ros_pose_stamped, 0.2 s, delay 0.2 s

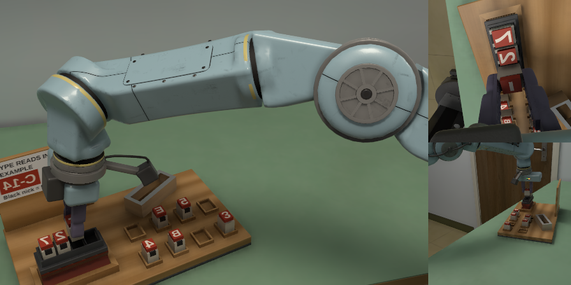R 787 -92 917, 14 10 -98, 61 -79 1, 24. Base. Camera 519 396 1397, 13 -83 -55, -99 -15 0
pose: {position: {x: 0.7865, y: -0.0924, z: 0.9166}, orientation: {x: -0.942, y: -0.324, z: -0.085, w: 0.026}}
gripper: {position: 0.0240}
base: {forward: 0.0000, left: 0.0000, turn_left: 0.000}

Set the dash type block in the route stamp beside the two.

pose: {position: {x: 0.7866, y: -0.0924, z: 0.8987}, orientation: {x: -0.941, y: -0.327, z: -0.085, w: 0.027}}
gripper: {position: 0.0175}
base: {forward: -0.0001, left: -0.0001, turn_left: 0.000}
